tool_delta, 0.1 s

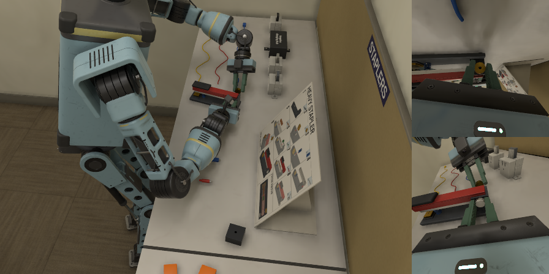R 101 1039 1195, 34 26 90, 94 0 -35, 20. L 136 1039 1283, -11 66 -75, 90 -26 -36, 24. Base. Camera 1087, 0 72 70, 100 0 0

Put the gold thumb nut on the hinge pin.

R499499503500500500480 L500499501499498499476 B500500500
